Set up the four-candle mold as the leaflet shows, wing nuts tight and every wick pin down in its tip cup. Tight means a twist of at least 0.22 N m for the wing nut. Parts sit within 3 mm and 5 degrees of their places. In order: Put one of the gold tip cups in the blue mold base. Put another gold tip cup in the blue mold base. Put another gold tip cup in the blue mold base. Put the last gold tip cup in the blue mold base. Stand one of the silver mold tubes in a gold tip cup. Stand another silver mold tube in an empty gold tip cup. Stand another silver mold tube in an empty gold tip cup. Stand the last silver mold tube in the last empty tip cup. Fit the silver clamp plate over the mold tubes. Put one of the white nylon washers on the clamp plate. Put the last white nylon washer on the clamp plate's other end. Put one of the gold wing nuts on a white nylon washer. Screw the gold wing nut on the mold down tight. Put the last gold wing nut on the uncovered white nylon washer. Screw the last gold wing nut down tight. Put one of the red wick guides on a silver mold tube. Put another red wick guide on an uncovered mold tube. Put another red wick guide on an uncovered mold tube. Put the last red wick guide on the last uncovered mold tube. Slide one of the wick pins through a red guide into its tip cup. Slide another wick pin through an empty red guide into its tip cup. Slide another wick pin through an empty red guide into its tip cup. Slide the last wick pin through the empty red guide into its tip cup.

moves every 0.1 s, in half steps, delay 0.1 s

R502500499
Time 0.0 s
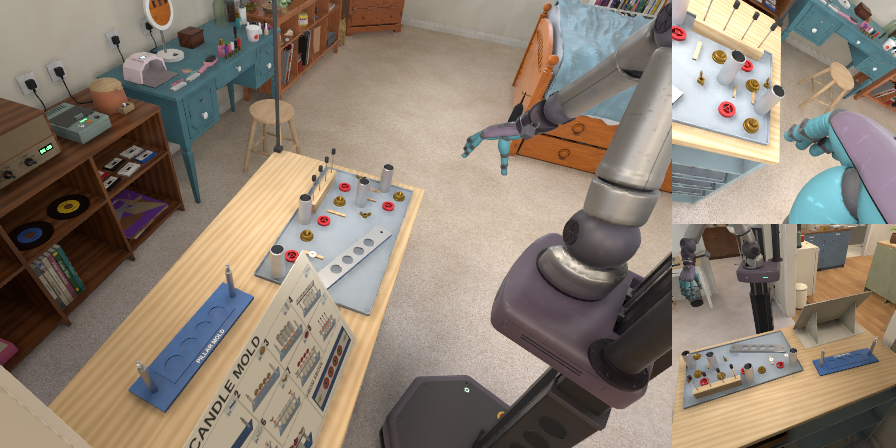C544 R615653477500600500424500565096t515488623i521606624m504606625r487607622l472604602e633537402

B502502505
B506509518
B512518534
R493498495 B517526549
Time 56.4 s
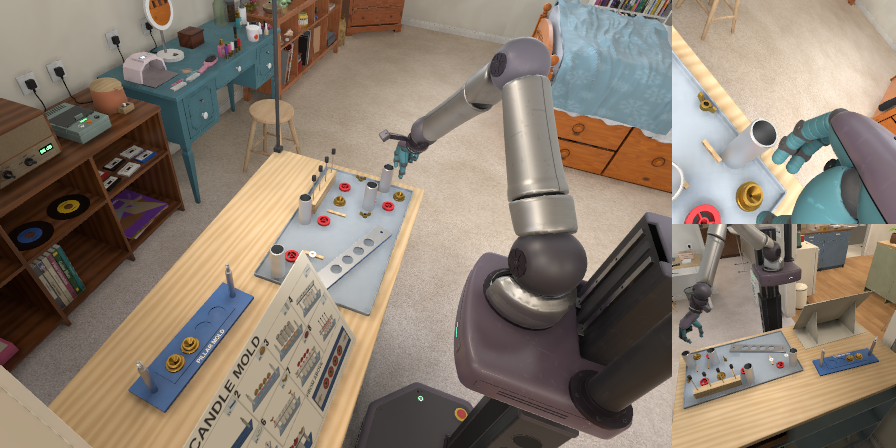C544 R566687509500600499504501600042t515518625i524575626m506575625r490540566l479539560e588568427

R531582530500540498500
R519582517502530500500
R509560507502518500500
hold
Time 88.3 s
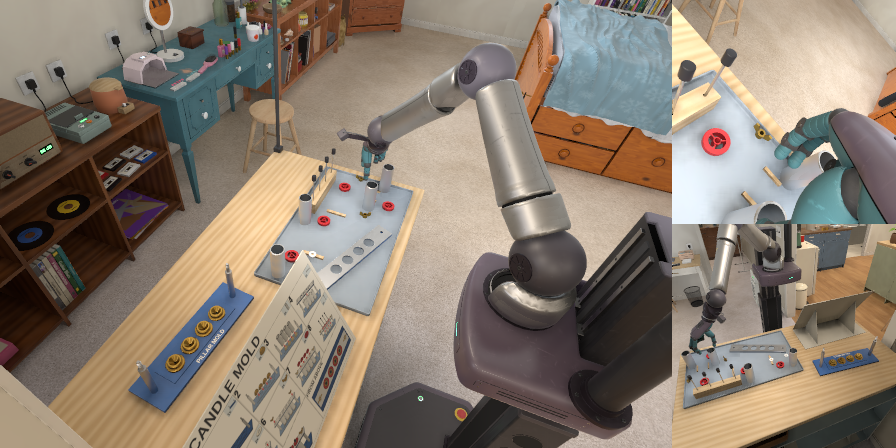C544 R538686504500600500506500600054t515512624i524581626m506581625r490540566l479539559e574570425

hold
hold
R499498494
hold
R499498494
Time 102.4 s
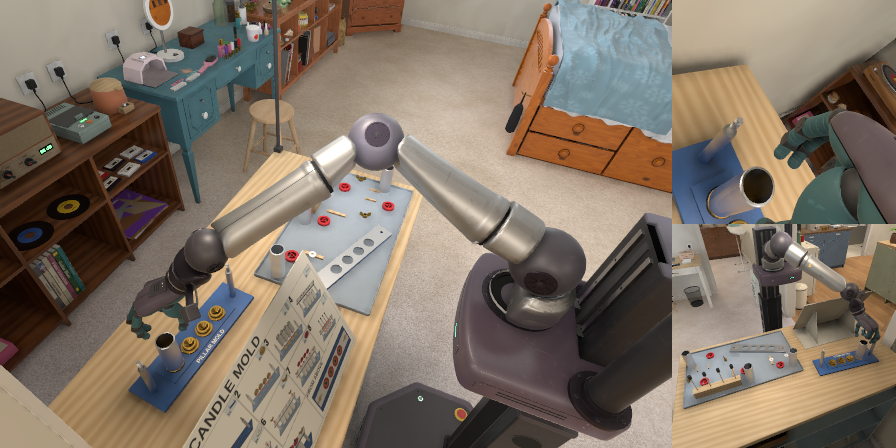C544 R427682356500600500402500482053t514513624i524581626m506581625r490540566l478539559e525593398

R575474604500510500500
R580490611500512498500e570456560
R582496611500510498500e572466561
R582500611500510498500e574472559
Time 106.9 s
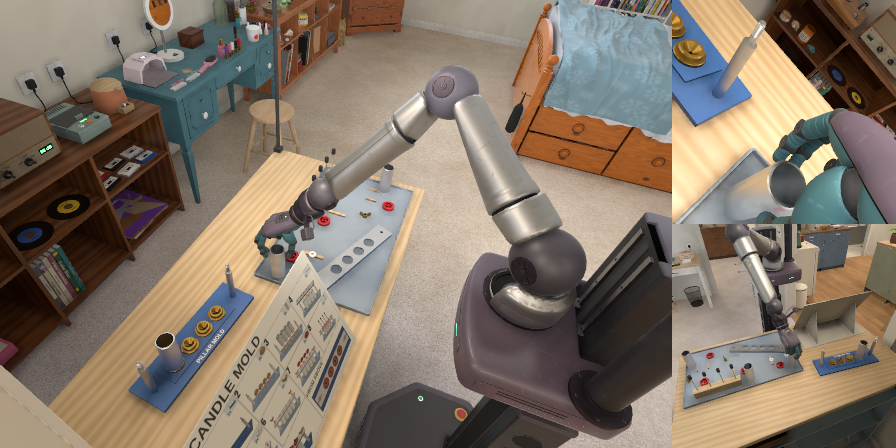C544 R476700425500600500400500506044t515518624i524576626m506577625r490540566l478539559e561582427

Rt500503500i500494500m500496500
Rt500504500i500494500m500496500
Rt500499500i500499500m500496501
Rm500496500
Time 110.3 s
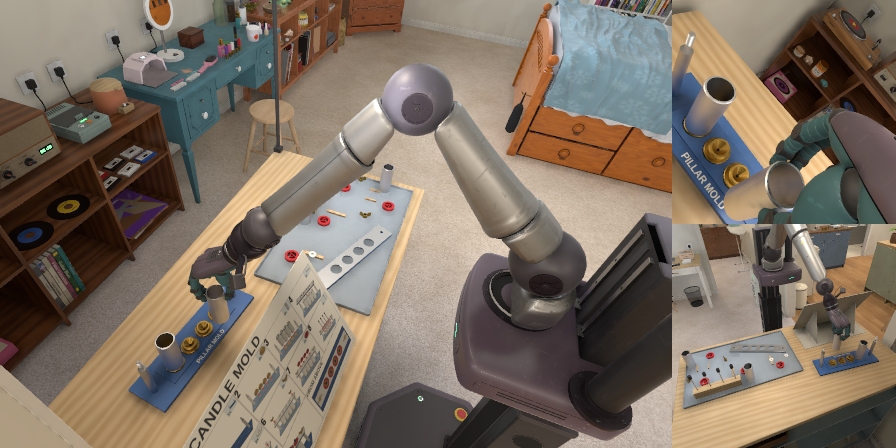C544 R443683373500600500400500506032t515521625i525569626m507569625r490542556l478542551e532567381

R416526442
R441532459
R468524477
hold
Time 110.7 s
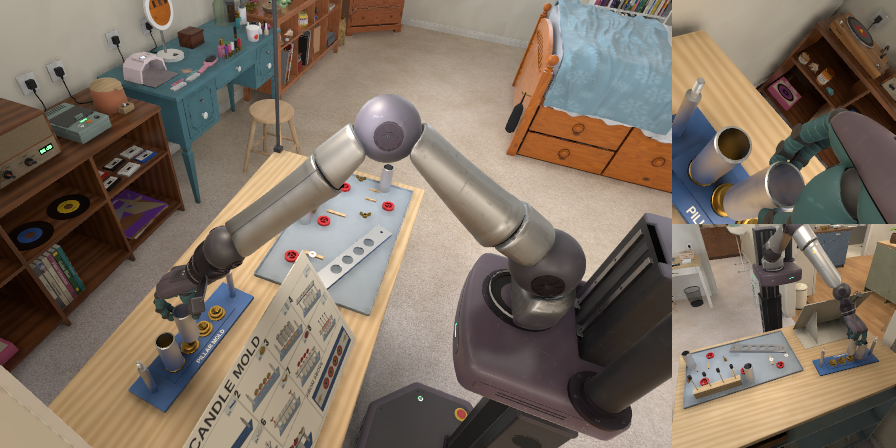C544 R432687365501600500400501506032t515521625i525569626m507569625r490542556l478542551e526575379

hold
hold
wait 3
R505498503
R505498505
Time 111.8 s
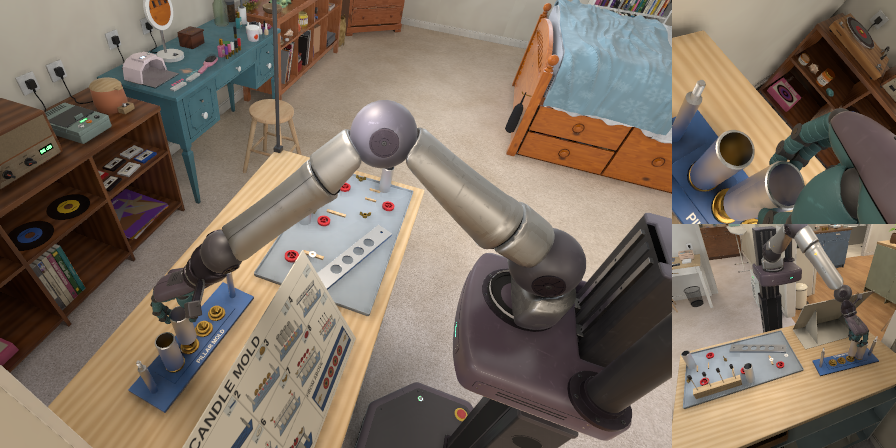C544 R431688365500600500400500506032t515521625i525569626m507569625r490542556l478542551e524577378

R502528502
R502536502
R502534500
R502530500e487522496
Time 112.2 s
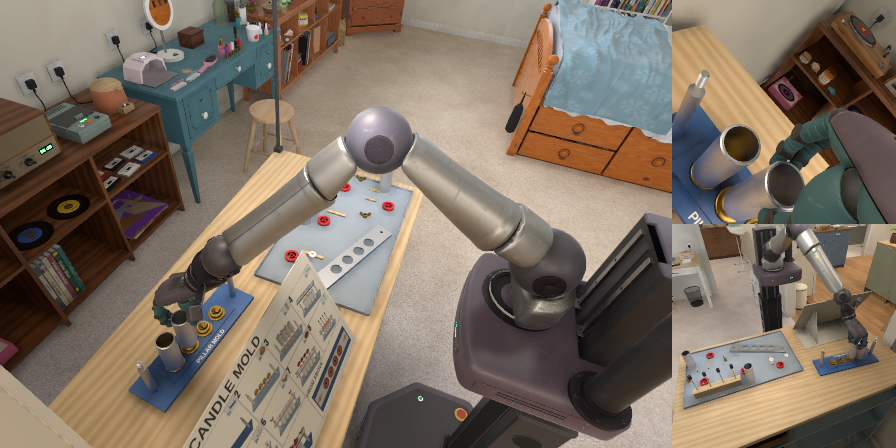C544 R431693365500600500400500506032t515521625i525569626m507569625r490542556l478542551e522580377

R502524500
R502516502
hold
hold
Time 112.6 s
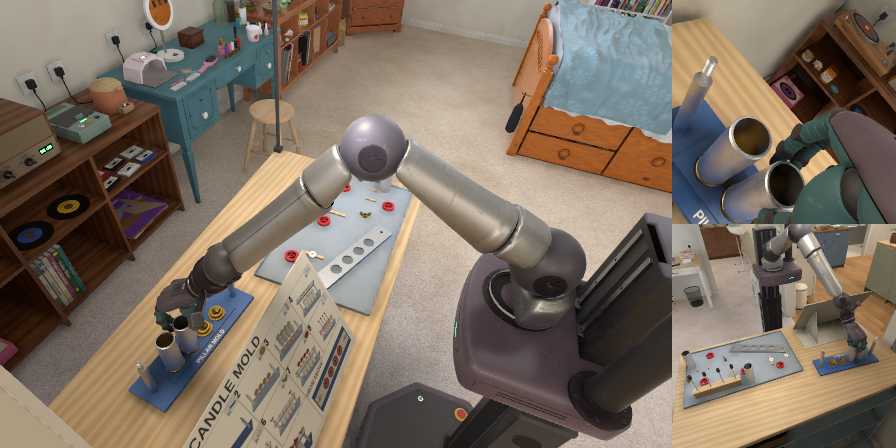C544 R431696365500600500400500506032t515521625i525569626m507569625r490542556l478542551e521582376

hold
Rt501509499i499495499m500497499
Rt500499500i500499500m500499500
Rt500498500i500502500m500502500
Rt500496500i500505500m500504500
Rt500493500i500511500m500510500r500499502l500499501
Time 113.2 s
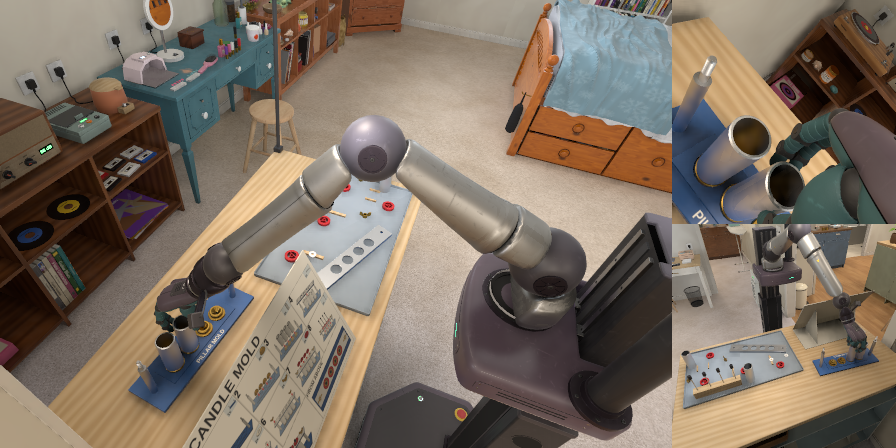C544 R431697365500600500400500506036t515519625i525571626m507570625r490542556l478542551e521583376

Rt500494500r500497503l501497503
Rt500498500i499504500m500505500r500498506l501498505
hold
Rt500502500r500500503l500500502
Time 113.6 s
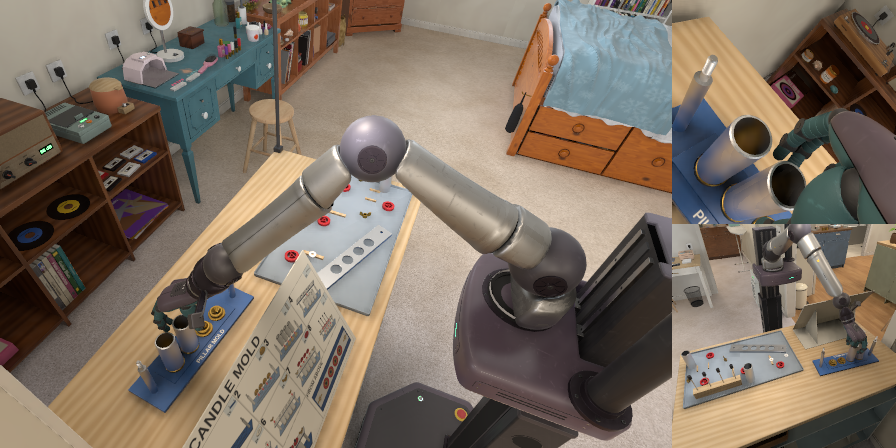C544 R431697365500600500400500506050t515514625i524580626m507579625r490540561l479539555e521583376

Ri500499499r500500502l500500502
Rr500500502
Rr500500502
Rr500500502l500500502
Rr500500502
R504494499t500497500i500503500m500503500
R504468499l501500501
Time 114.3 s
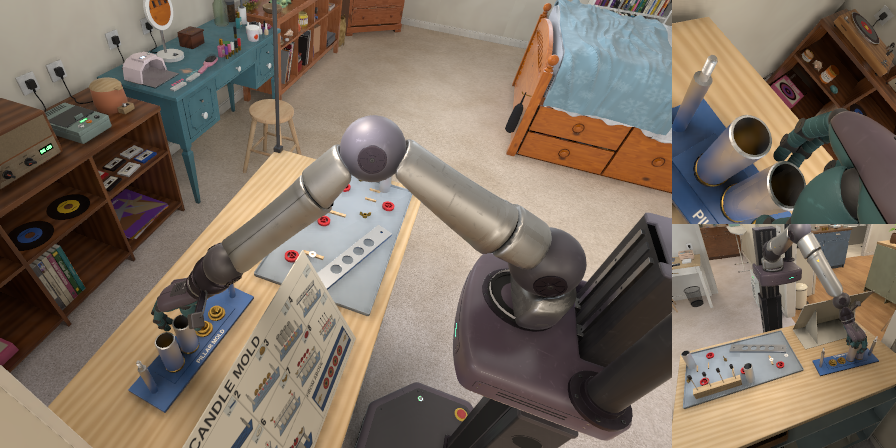C544 R431697365500600500400500506048t515515625i524578625m507579625r490540565l478539559e521583376

R505436503
R511408517500498500500
R522400535500496500500
R539422567500492500500
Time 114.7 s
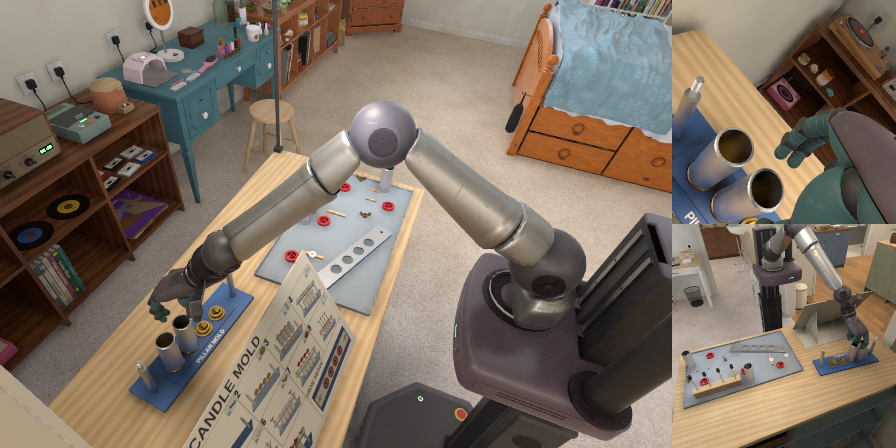C544 R431687366500600500400500505054t515512625i524581625m507581625r490540566l479539559e524578379

R553452595500488500500
R563480616500484500500
R566494623498482500500e577522642
R568502625498482500500e584538645
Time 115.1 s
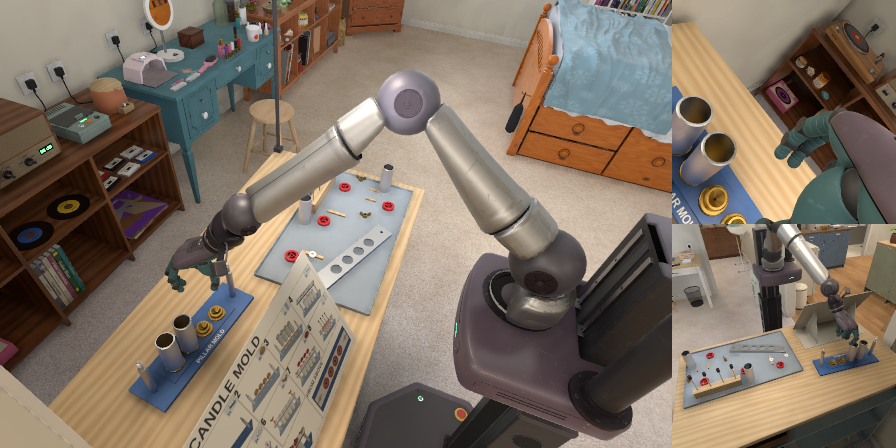C544 R439679382500600501400500498054t515512625i524581625m507581625r490540566l479539559e535572394

R568506625498484500500e591550640
R568506625500484500500e597560630
R568506623500484500500
R568506625500484500500
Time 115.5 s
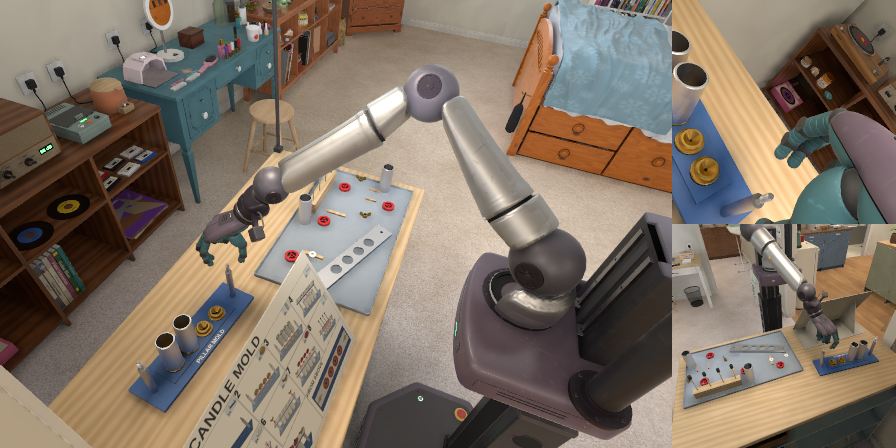C544 R450680402500600500401500489054t515512625i524581625m507581625r490540566l479539559e549578417

R568508625500484500500
R568508625500484500500
R568508623498482500500
R568508623500482500500e590586557
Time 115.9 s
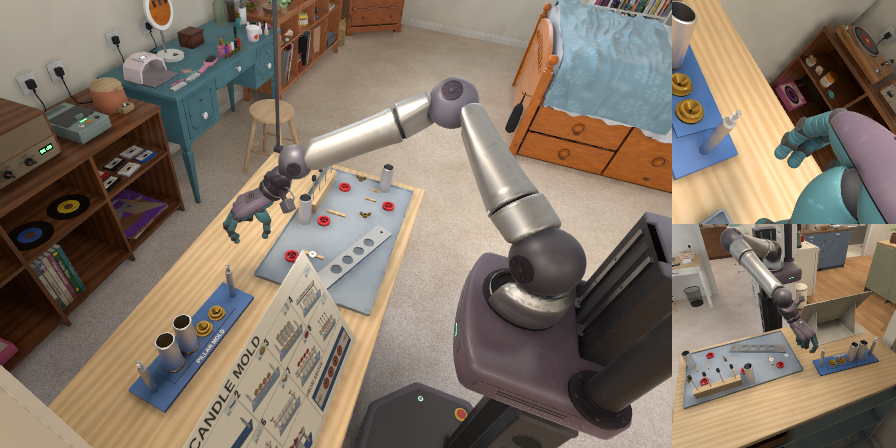C544 R461681423500600501402500480054t515512625i524581625m507581625r490540566l479539559e566590433

R568508623500482500500
R568508623500484500500
R568508623500484500500
R568508621500484500500
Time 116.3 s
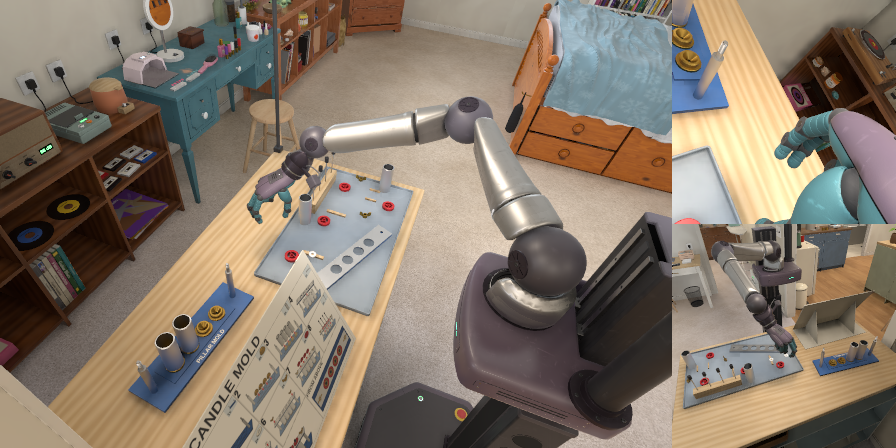C544 R472683444500600500405500470054t515512625i524581625m507581625r490540566l479539559e580603441

R568508621500484500500
R568508621500484500500e520558509
R565508619500484500500
R560508608500486500500
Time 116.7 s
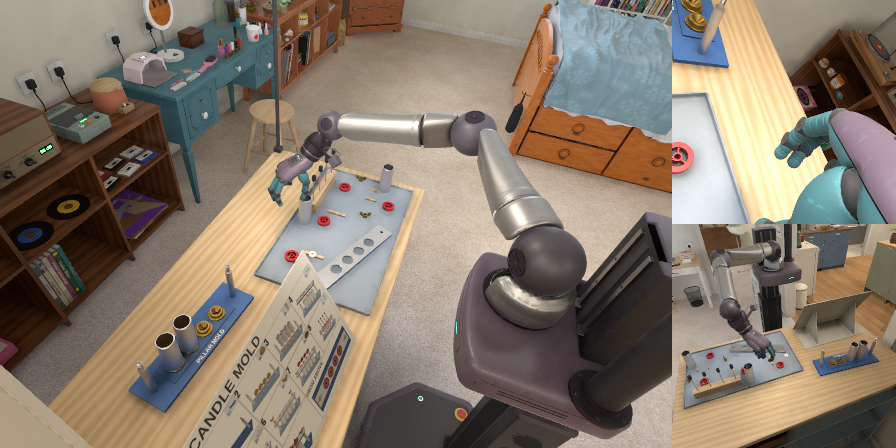C544 R485685467500600500408500460054t515512625i524581625m507581625r490540566l479539559e587615444

R551506589500488500500
R533502556
R518500525
hold
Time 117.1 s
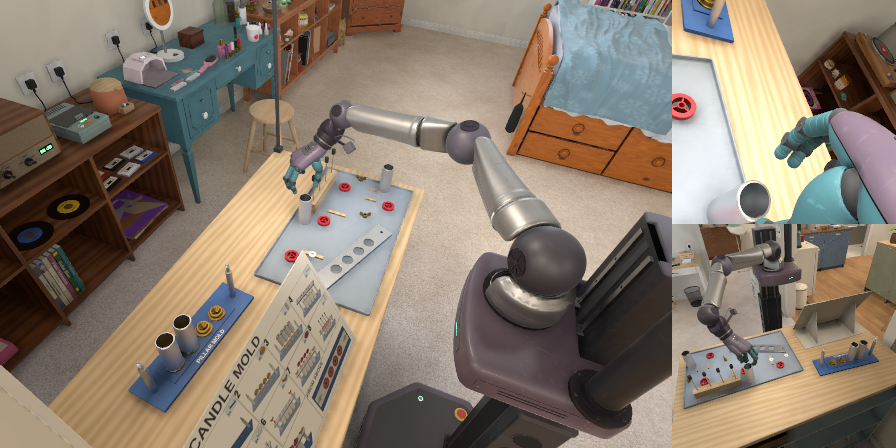C544 R491685479499600500410499456054t515512625i524581625m507581625r490540566l479539559e585618444

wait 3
R502498498
R501498496
hold
R499498496
R499498496
R499498496500498500500
hold
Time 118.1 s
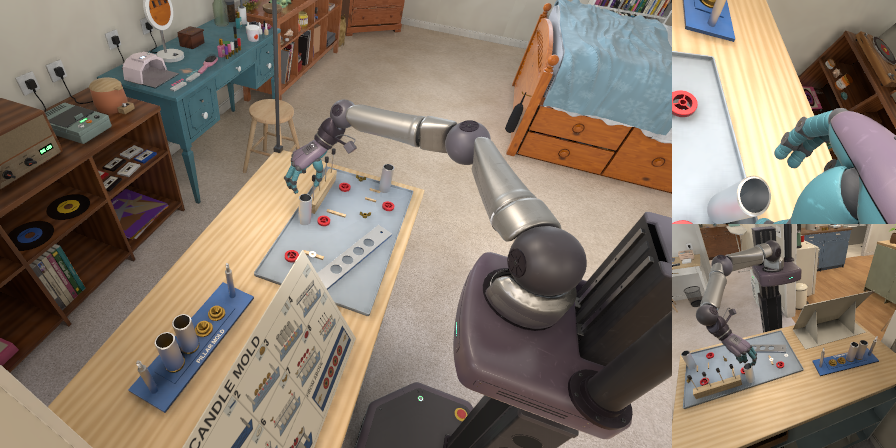C544 R491686479500600500410500456054t515512625i524581625m507581625r490540566l479539559e585619444

hold
R501518496
R503538495
R503556495
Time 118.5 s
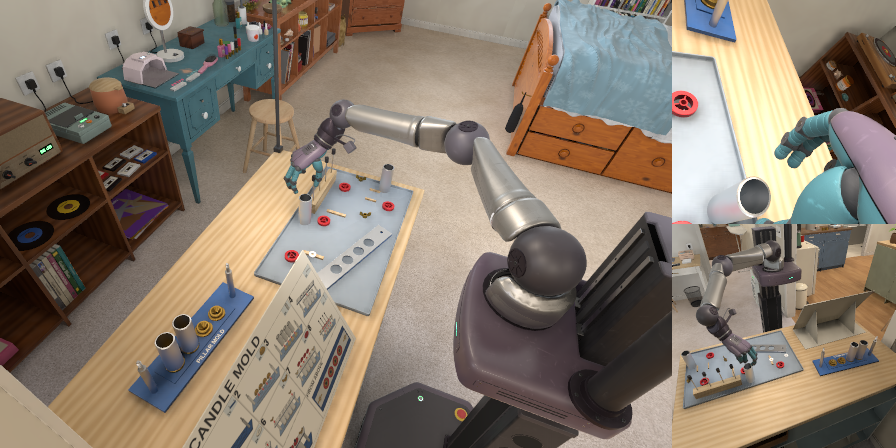C544 R491687479500600500411500455054t515512625i524581625m507581625r490540566l479539559e584620444

R502562498
R502560498
R502552498
R502534498
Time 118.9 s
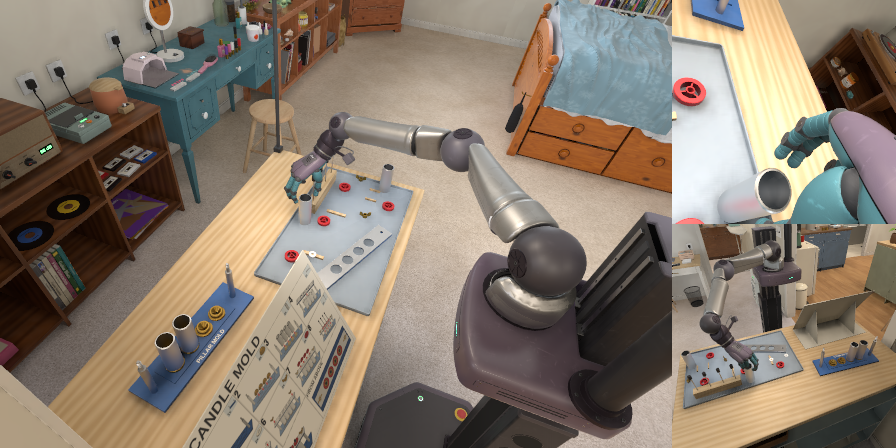C544 R491696479500600500411500455054t515512625i524581625m507581625r490540566l479539559e583624443

hold
hold
hold
hold
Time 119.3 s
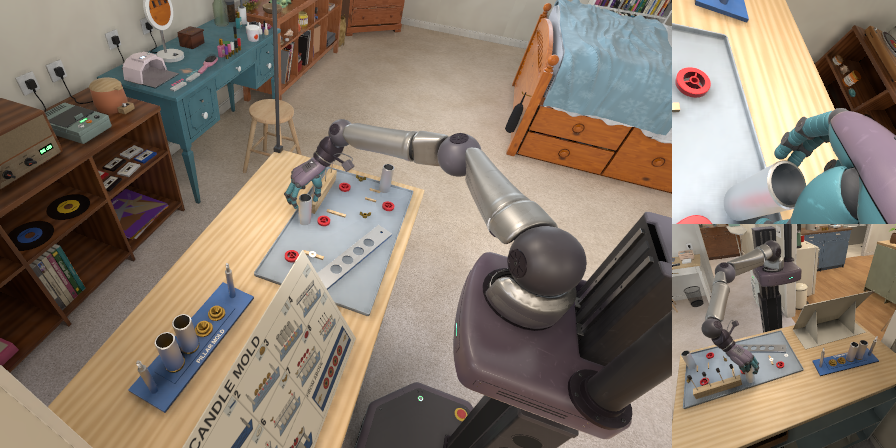C544 R491701479500600500411500455054t515512625i524581625m507581625r490540566l479539559e582627443

Rt500505500i500495500m500495500
hold
Rt500506500i500495500m500495500
Rt500504500i500495500m500495500
Rt500504500i500495500m500495500
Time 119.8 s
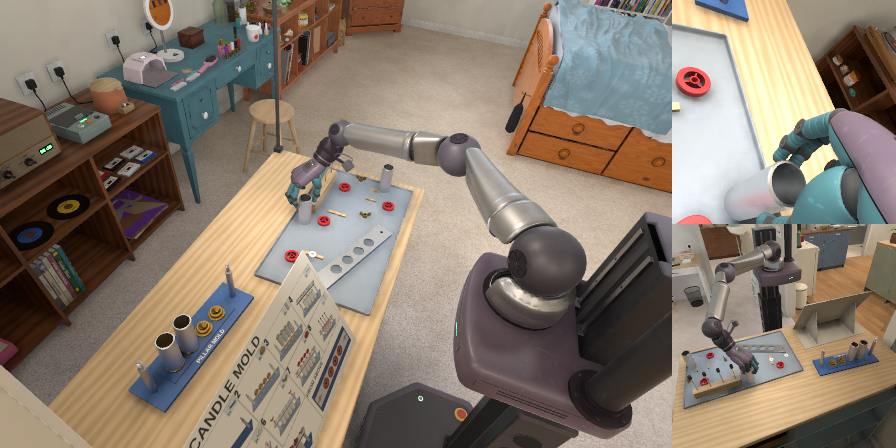C544 R491701479500600500411500455043t515518625i524576625m507576625r490540566l479539559e582627443

Rt500505500i500496500m500495500
Rt500505500i500496500m500495500
Rt500500499i500496500m500495500
Rt500504499i500499500m500498499
Rt501511498i499497500m500497499r500500499l500500499
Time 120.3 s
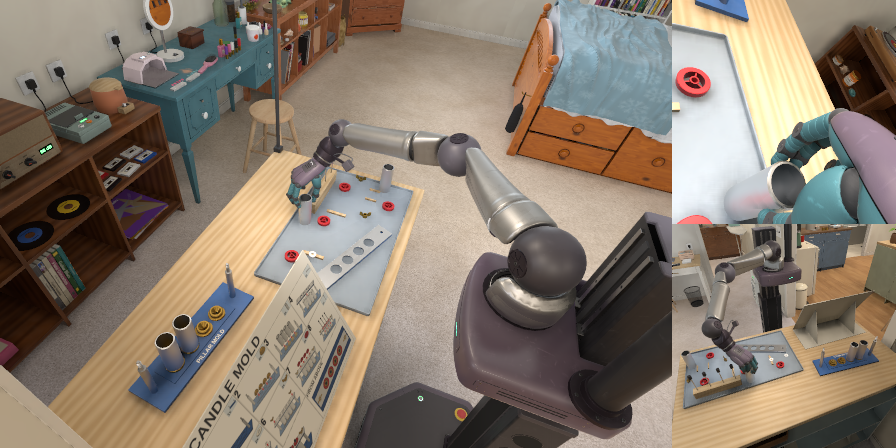C544 R491701479500600500411500455036t515519625i524570625m507570626r490540566l479539559e582627443

Rt501518497i499496499m499495498r500500497l500500497
Rt501518496i499494498m499493497
Rt501517496i499492498m499491497r500500497l501500497
Ri499491498m500491497r500500497l501501498
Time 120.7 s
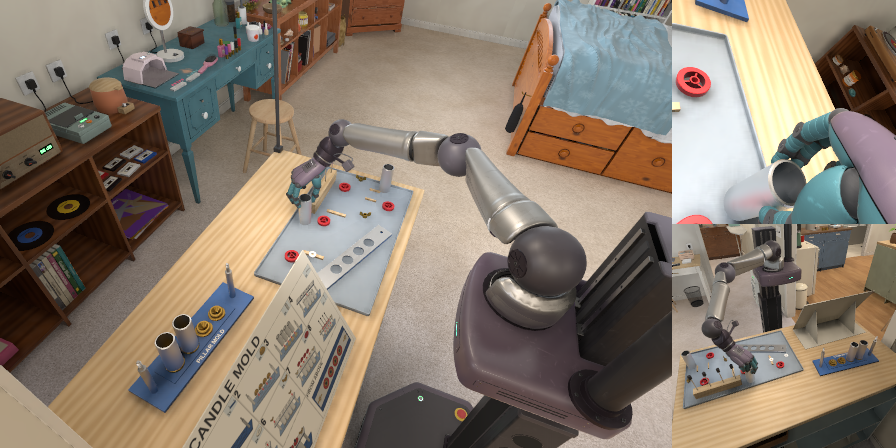C544 R491701479500600500411500455033t515523624i524571625m506571625r490540563l479539556e582627443

Rl501501498
Rt500511498i500493499m500494498r500500497l500500498
Rl500500498
Ri499494499r500501497l500500498
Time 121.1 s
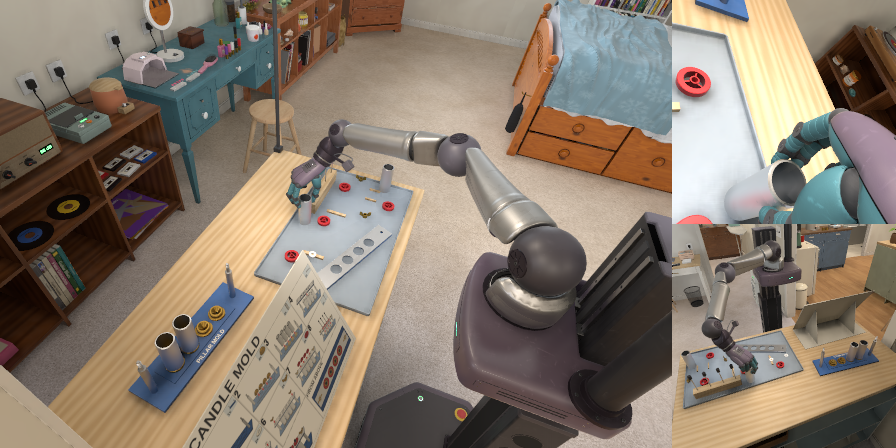C544 R491701479500600500411500455033t515522624i524571625m506571625r491540560l479540554e582627443

R501494494l500501498
R501480480500504500500e517490505
R498462460502508500500r499501499e536472509
R494456424502512500500
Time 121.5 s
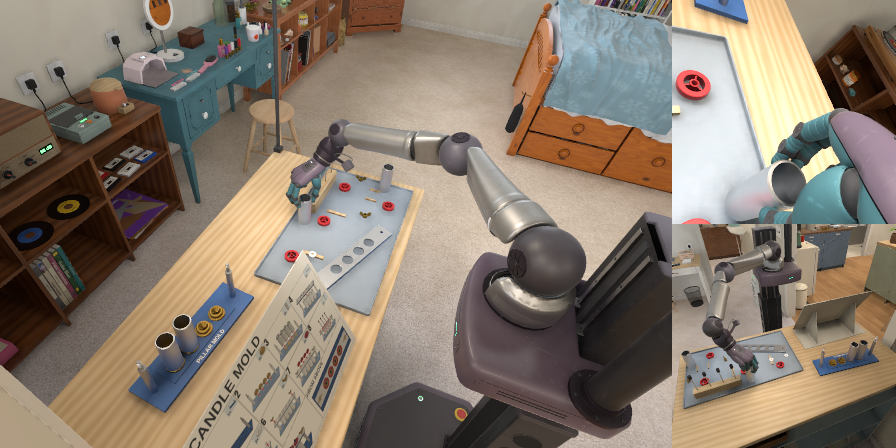C544 R491699477500600500410500456033t515522625i523571625m506571625r491541557l479541552e583626443

R491460392502518500500r499501499l500501499
R491470368500522500500t501514497i500493498m500493498r500501499
R492474358498524500500t501515496
R491476356498522502500t501517496i499492498m500492498r500502499e517410491
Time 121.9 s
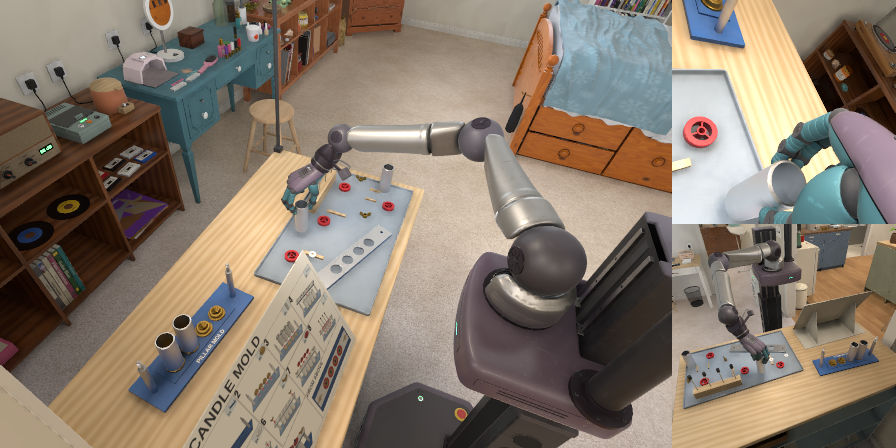C544 R489693461500600501406501465033t515522625i524571625m506570625r490542556l478542551e592616444

R489474356498522502500e496402485
R484474357498524500500e468390475
R476472358498524500500
R464474360500524500500
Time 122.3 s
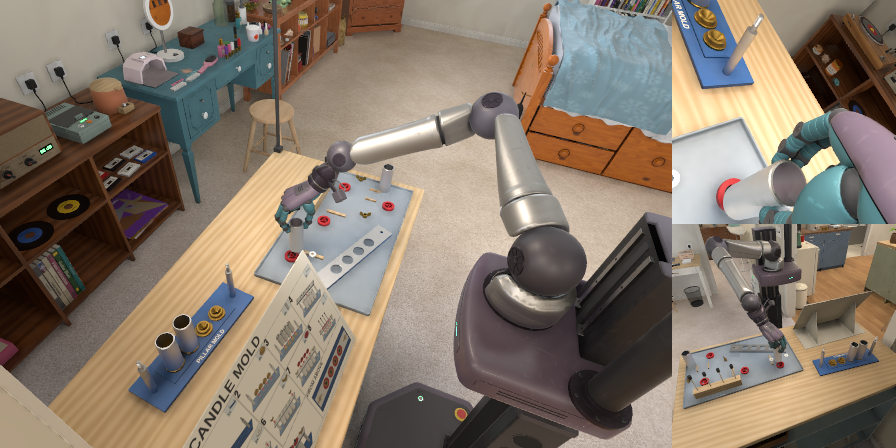C544 R487689437500600500402500478033t515523624i523571625m506570625r490543556l478542551e593600442

R455474365500524500500
R441474372500526500500
R432472379498526500500
R419470387500526500500
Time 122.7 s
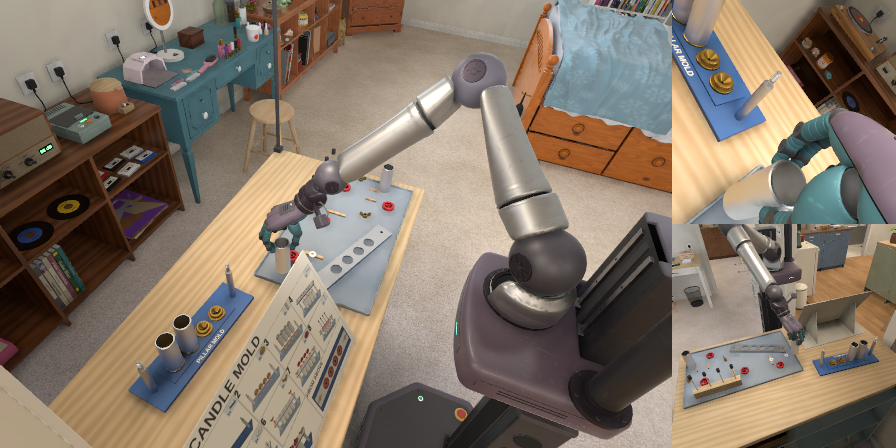C544 R479686415501600500400501492033t515523624i523571625m506570625r490543556l478542551e573576429

R411468395500526502500
R401466400500526502500
R394468405500524502500
R392470408500524502500
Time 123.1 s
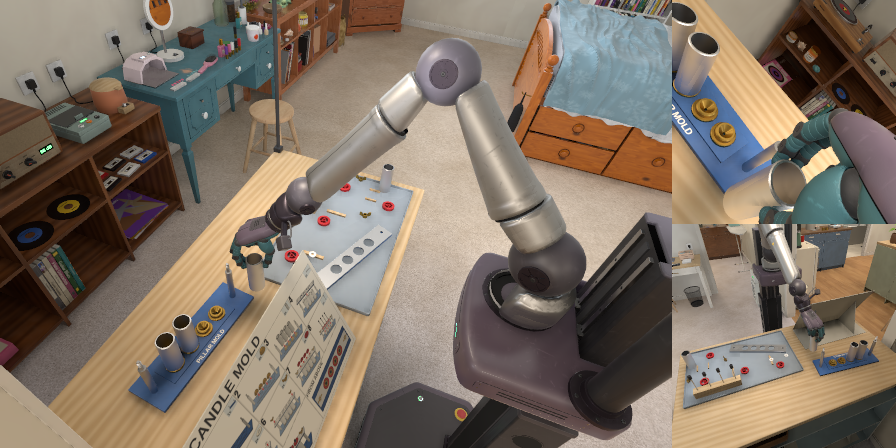C544 R463682398500600500400501507033t515523624i523571625m506570625r490543556l478542551e549562401

R391478410502524502500
R393494412502526500500
R399514415502526500500
R423540433502524502500
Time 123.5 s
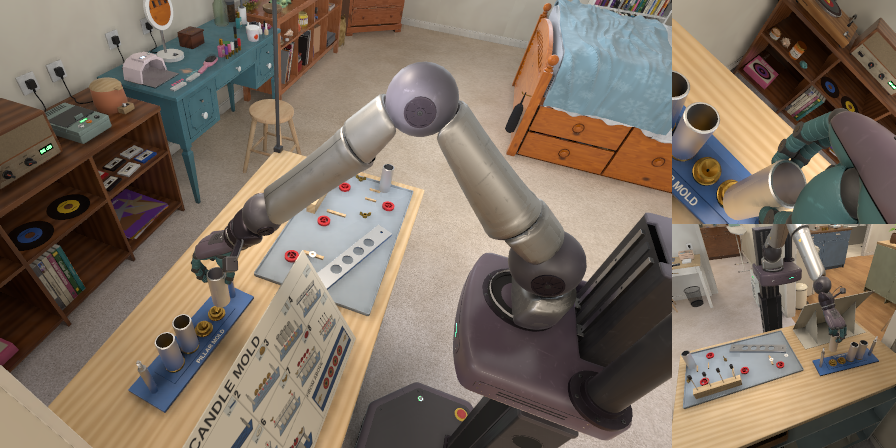C544 R443680382501600500403501523033t515523624i523571625m506570625r490543556l478542551e532564372

R450556455500518502500
R477546479500512502500
R491526493
R500508500
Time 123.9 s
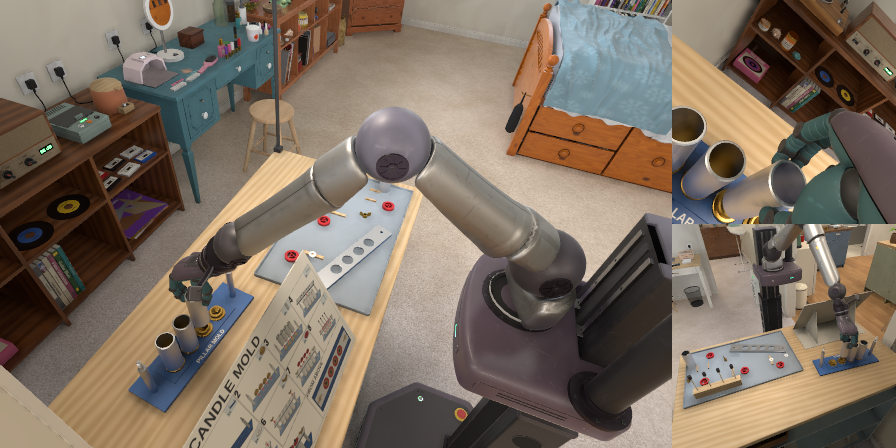C544 R436687376500600500405500531033t515523624i523571625m506570625r490543556l478542551e525571362

hold
hold
hold
Rt500516496
hold
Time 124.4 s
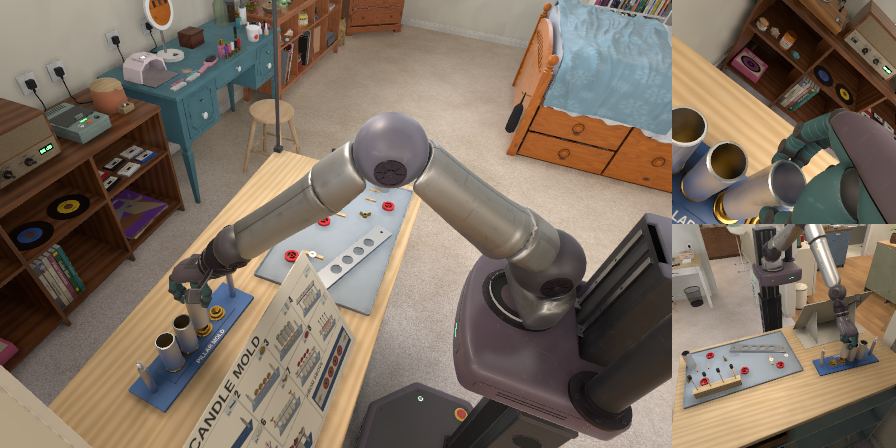C544 R436688376500600500405500532033t515523624i523571625m506570625r490543556l478542551e524572360

R505498503
hold
hold
R503498504
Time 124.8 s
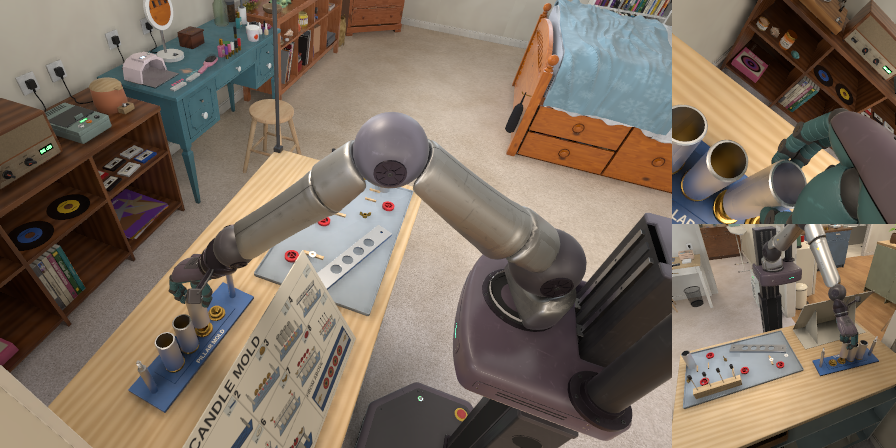C544 R436688376500600500405500532033t514523624i523571625m506571625r490543556l478542551e524572360

hold
hold
hold
R502514502
R502530502
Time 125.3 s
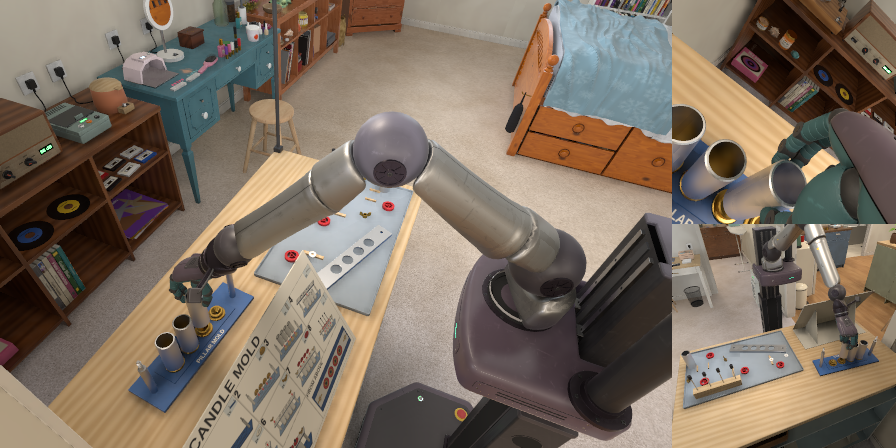C544 R436688376500600500405500532033t514523624i523571625m506571625r490543556l478542551e524572361

R502538502
R502534502
R504528501
R504522501
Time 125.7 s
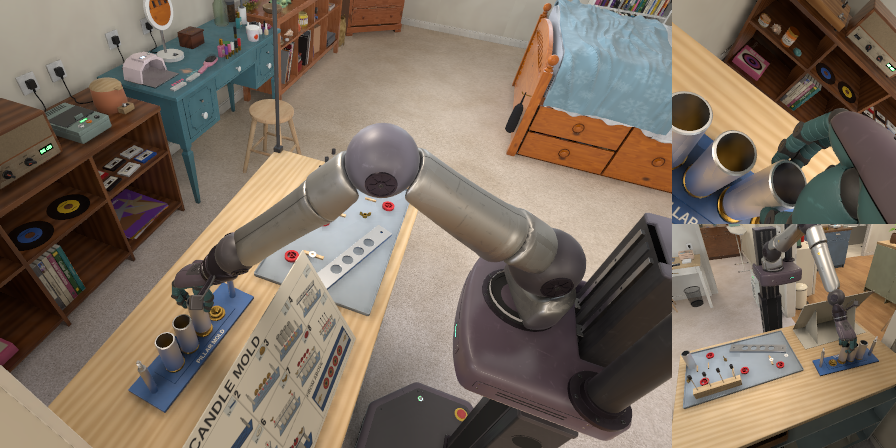C544 R436694376500600500405500532033t514523624i523571625m506571625r490543556l478542551e522576359

R504516501
hold
hold
R502498502
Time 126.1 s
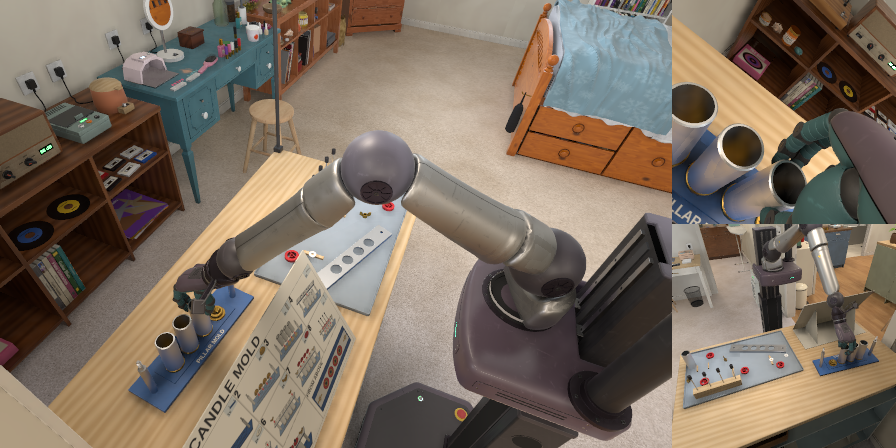C544 R436697376500600500405500532033t514523624i523571625m506571625r490543556l478542551e521578358

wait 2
Rt500508499i500496500m500495499
Rt500501500i500499500m500499500
Rt500498500i500502500m500502500
Rt500496500i500504500m500504500
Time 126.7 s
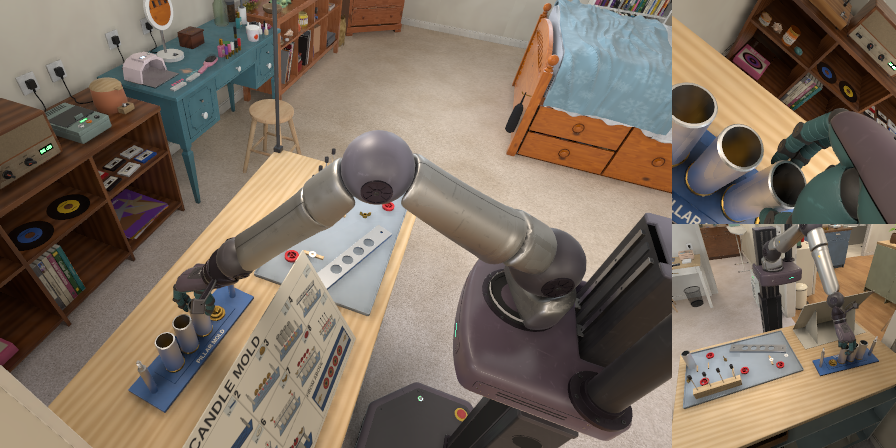C544 R436696376500600500405500532035t514521625i524571625m506571626r490543556l478542551e521578359

Rt500494500i500508500m500508500r500499502l500499501
Rt501494500i500506500r500496504l501497503
Rt501497500i500503500m500504500r500499505l500498505
Rr500499503
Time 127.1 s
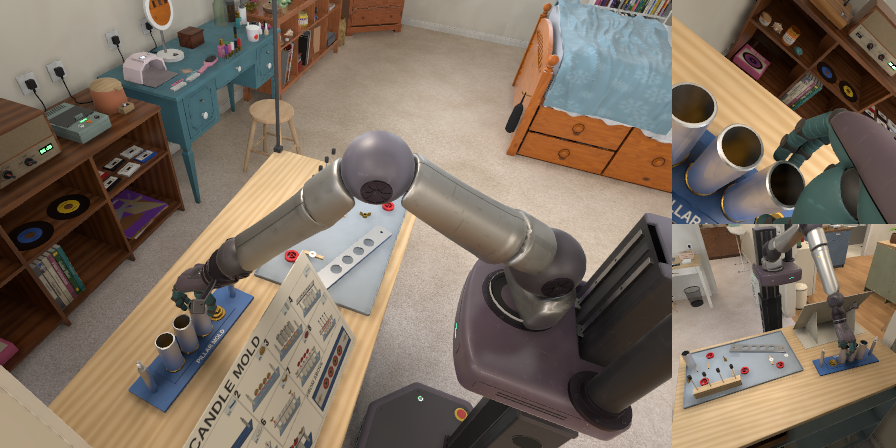C544 R436697377500600500405500532048t515515625i524578625m506579626r490541559l479540553e521578359

Rr500501504l500500502
Rl501500502
Rr500501503
Rr500500502
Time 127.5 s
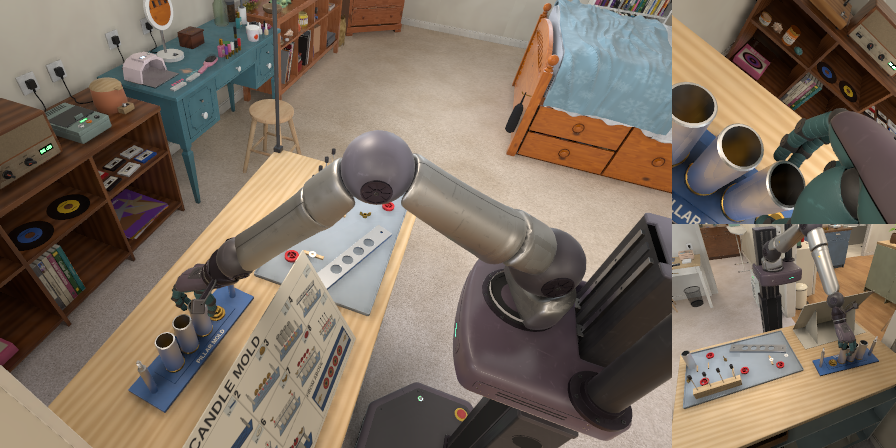C544 R436697376500600500405500532049t515515624i524578625m506579626r490541563l479539557e521578359

Rl500500502
Rr500499501
R502494502t500497500i500503500m500502500r500499501l500500502
R502468502r500499501
R505434503t500498500
R515406516r500500501
